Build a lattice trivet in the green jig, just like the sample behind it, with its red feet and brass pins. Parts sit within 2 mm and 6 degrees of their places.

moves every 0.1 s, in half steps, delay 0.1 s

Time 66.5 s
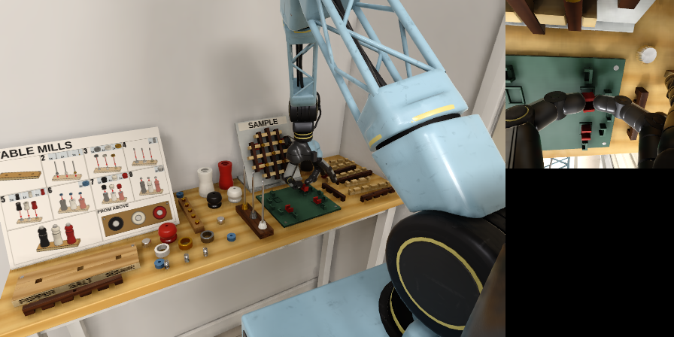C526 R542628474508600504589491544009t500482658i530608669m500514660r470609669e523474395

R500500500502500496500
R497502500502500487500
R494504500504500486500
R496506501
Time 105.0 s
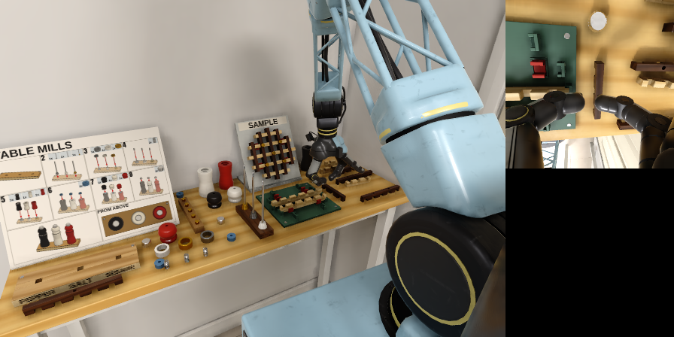C526 R564624474511599508585486550012t500481658i530624657m500517660r470622659e533469394

R556498528502430499500
R556498528500432500500
R555500526500434500500
R555500526500434500500
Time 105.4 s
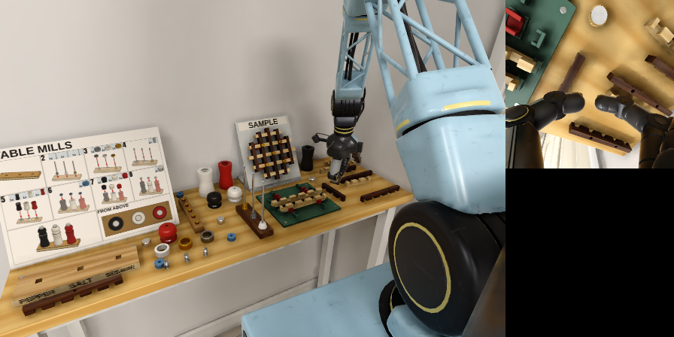C526 R577624481506599513544486589012t500481658i530624657m500517660r470622659e557468397

R553498528500434500500
R556500528500432500500
R556502528501432502500
R559504528503434500500
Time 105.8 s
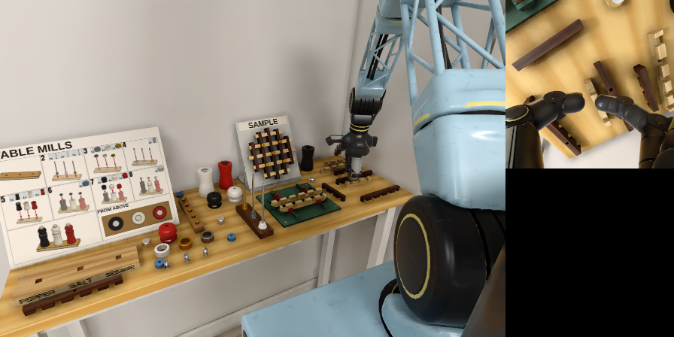C526 R586624486500599514501486599012t500481658i530624657m500517660r470622659e572470398

R565506531502440499500
R552514526500460500500
R533522516501482502500
R514518507
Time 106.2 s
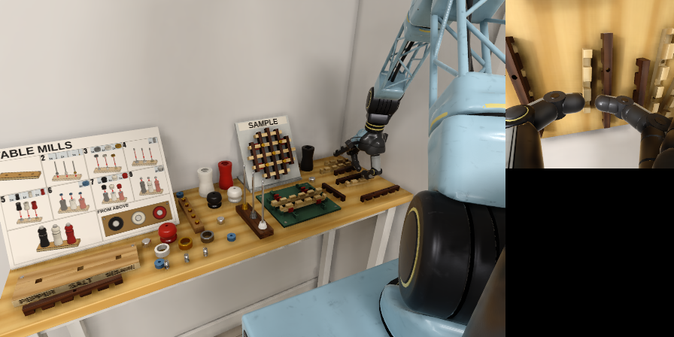C526 R598626492495599513466486593012t500481658i530624657m500517660r470622659e590476400

R503508503500500500500
R500502500500500500500
R500500500
hold
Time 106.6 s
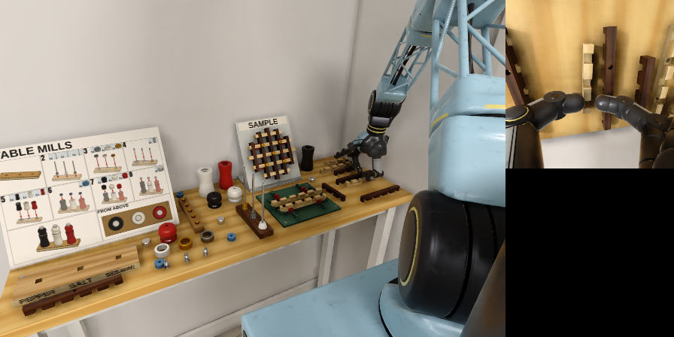C526 R599628492495599514465485592012t500481658i530624657m500517660r470622659e593478401

R500506500
R503516500
R504522499
R503524500
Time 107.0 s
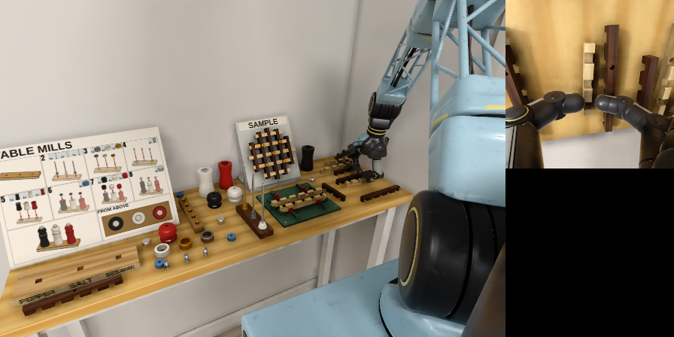C526 R599630493495599514465485592012t500481658i530624657m500517660r470622659e593479402

R500516500
R500506500
hold
hold
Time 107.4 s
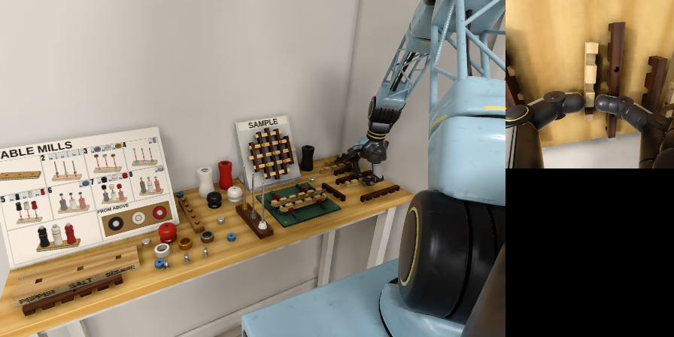C526 R600633492495599514465485592012t500481658i530624657m500517660r470622659e594481403

Rt500501500r500502498
Rt500504500m500496500
Rt500505500m500495500
R498500501t500505500
Rt500500499m500499499
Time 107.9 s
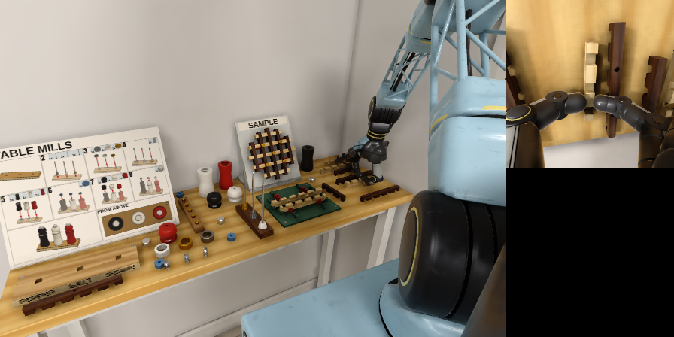C526 R600633492495599514465485592007t500484658i530624657m500514660r470621660e594481403

Rt500502498i500497502m500495497r500502498
Ri500495505r500499500
Rt500503498i500493506r500499501
Ri500494505m500496499
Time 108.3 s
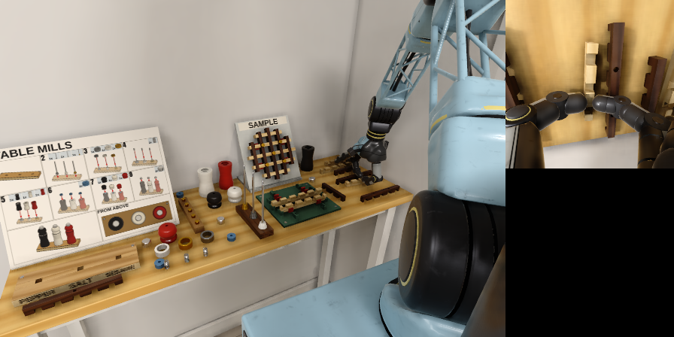C526 R599633493495599514465485592006t500484658i530621660m500513659r470619662e594481403

Rr500501499
R500500500t500503498i500496503m500495498
R500490500t500504498i500496503m500494498r500498501
R499478498i500495503m500493497r500496503
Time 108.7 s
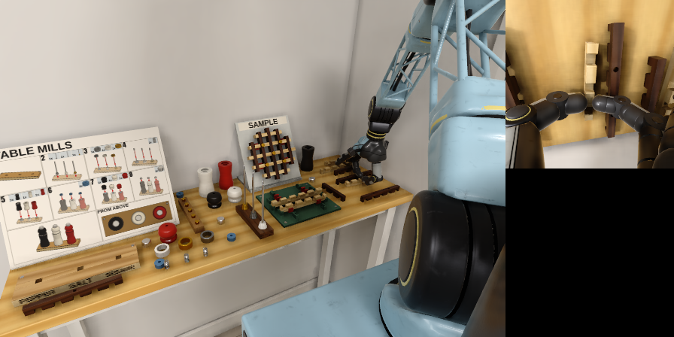C526 R599633493495599514465485592005t500485658i530616664m500513659r470618662e593481403

R487458488t500505498i500495503r500494504
R469446471500498500500t500506497i500495503m500492496r500492505
R449450454i500495503m500491496r500493505
R433462442500496500500t500507496i500495503m500490495r500493505
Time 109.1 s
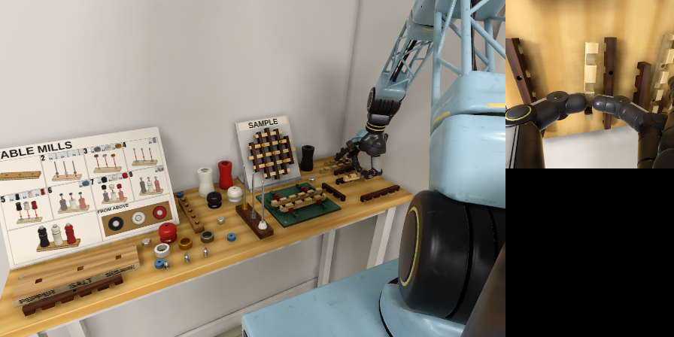C526 R594623487495599514464485592005t500485658i530609669m500513660r470610668e589472396

R425478433i500495503m500489495r500493504
R421488428500496500500t500508496i500495503m500488494r500495503
R420496429498496501500
R421500431498496501500t500509495i500495503m500486493r500496502
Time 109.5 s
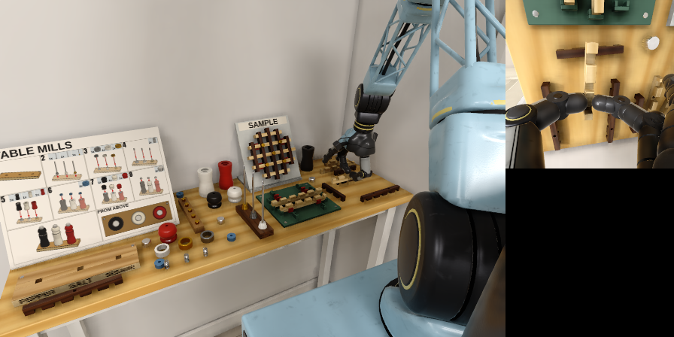C526 R577619472494599515461484591005t500485658i530603672m500513660r470604672e581462388

R423500430498496501500
R421500428t500510494i500495503m500485491r500495503
R421500428497496500500i500495502r500495503
R421502431
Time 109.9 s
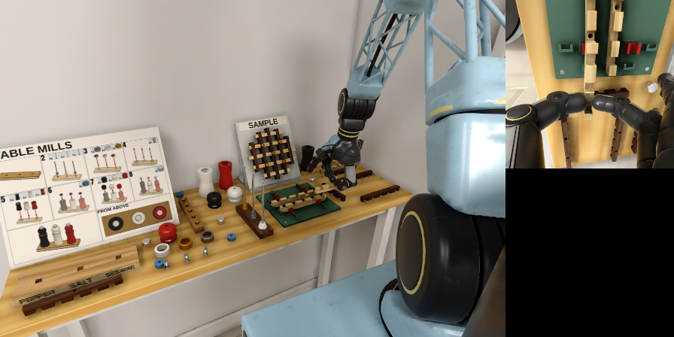C526 R563619459494599515460484590005t500485659i530599674m500513660r470600674e574457383

R425508435500496500500
R432516440i500499501
R453522459498498501500
R476528479
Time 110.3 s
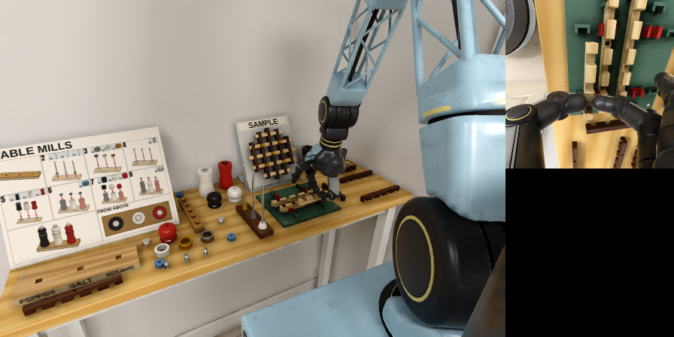C526 R547622445494599514457484589005t500485659i530596676m500513660r470597676e562453379

R495522494
hold
hold
hold
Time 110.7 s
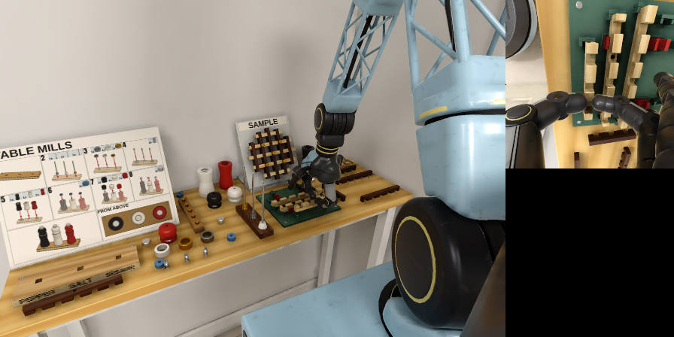C526 R546625444493599514457485589005t500485659i530595676m500513660r470597676e562455381

hold
R502502499500498500500
R502502499498498501500
R502504499498498501500
R502506499
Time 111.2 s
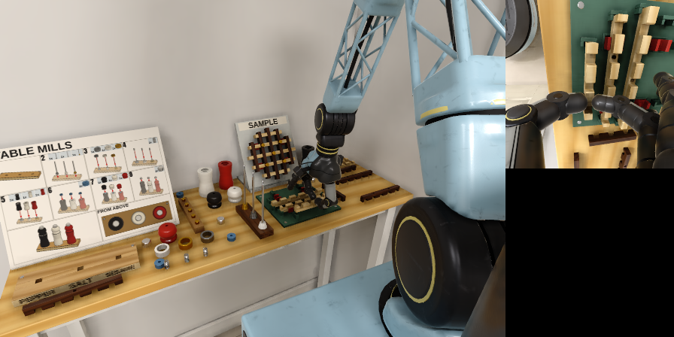C526 R546625444493599513457485589005t500485659i530595676m500513660r470597676e563455381

R499508498
R500510500
R500508500
R500508500
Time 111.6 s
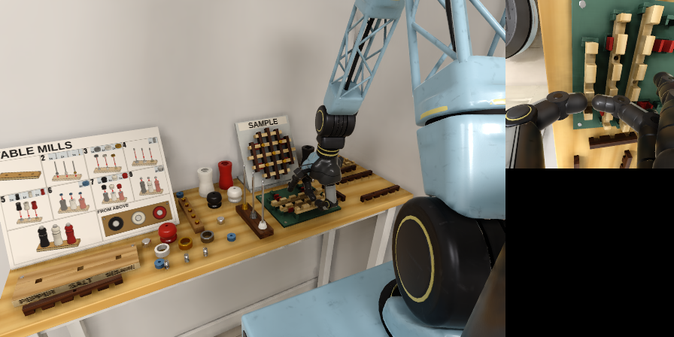C526 R547627444493599513456485589005t500485659i530595676m500513660r470597676e564456383

R500508500
R500508500
hold
R500500500
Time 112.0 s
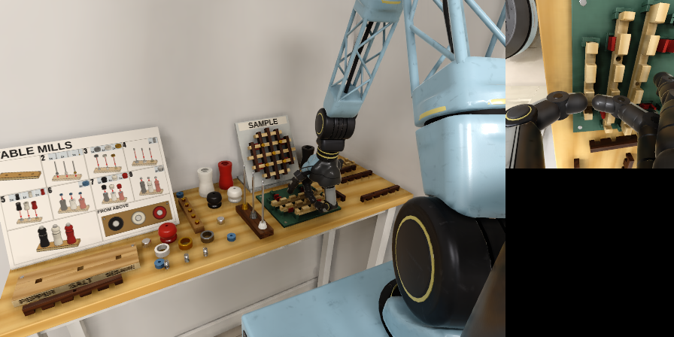C526 R547629444493599513456485589005t500485658i530595676m500513660r470597676e563457384

R500500500
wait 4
Ri500499500m500486492
Rt500504498m500493497
Rt500499500i500501500m500499500
Ri500501500m500501500
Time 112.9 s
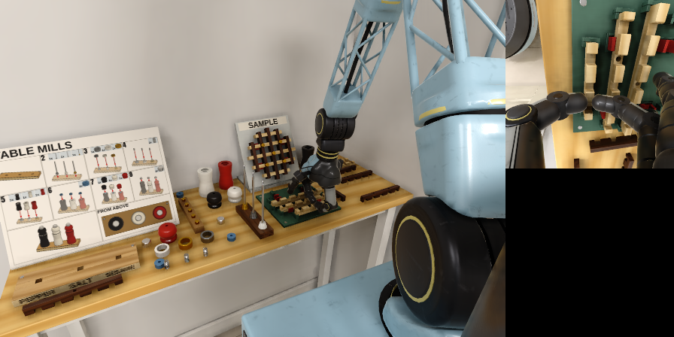C526 R547629444493599513456485589005t500485658i530594677m500513660r470597676e563457384

Rt500499500
Rt500498500m500502500
Rt500497500m500503500
Rt500496500m500503500
Rt500498500i500512493r500511494
Ri500516490r500517490
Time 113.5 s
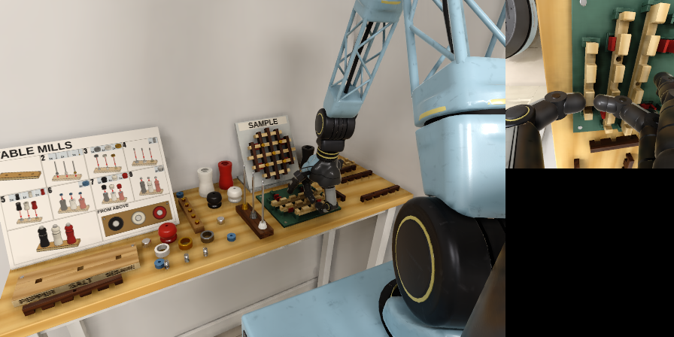C526 R547629444493599513456485589011t500481658i530596676m500516661r470597676e564457384

Ri500517490r500516490
Ri500516489r500514490
Ri500513491r500512490
Ri500510492r500510492
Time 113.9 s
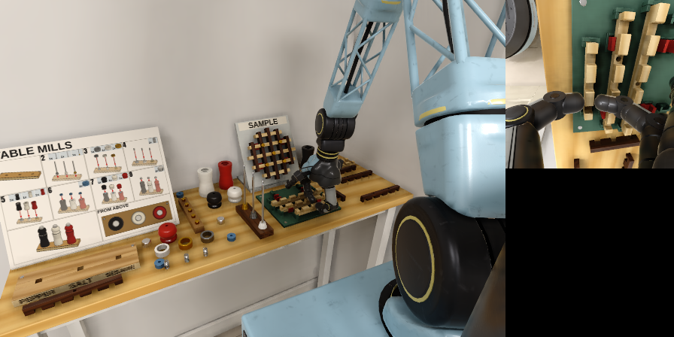C526 R547629444493599513456485589012t500481658i530614666m500516661r470614666e564457384

Ri500506495r500507494
Ri500503497
R500492500
R500482500
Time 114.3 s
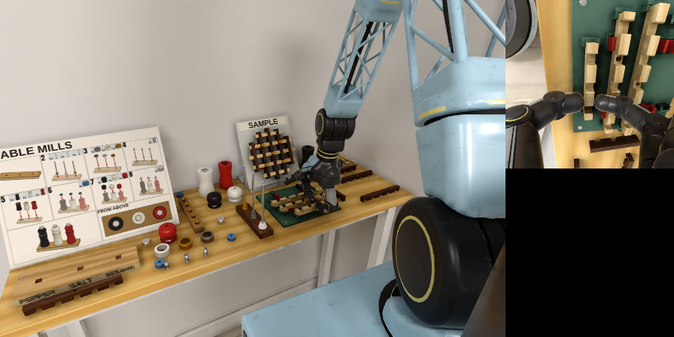C526 R547629444493599513456485589012t500481658i530623658m500516661r470624657e564457384

R500468500
R499458498
R499466498
R500486500
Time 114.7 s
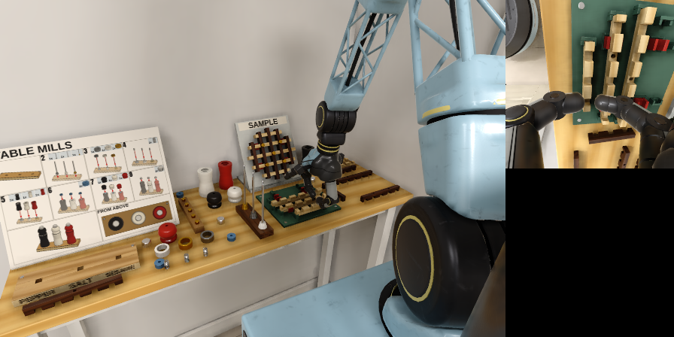C526 R546622444493599513456485589012t500481658i530624657m500516661r470624657e564453377

R501502502
hold
hold
hold
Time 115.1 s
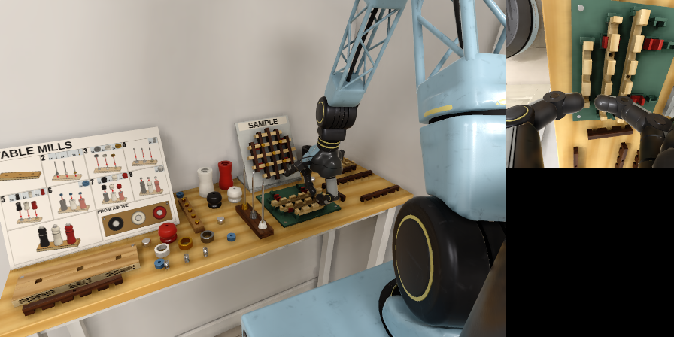C526 R546621444493599513456485589012t500481658i530624657m500516661r470624657e564453378

Rt500496504i500498502m500505504r500498502
Rt500478516i500489509m500523515r500489509
Rt500451521i500477516m500550520r500477516
Rt500438515i500473517m500559514r500471518
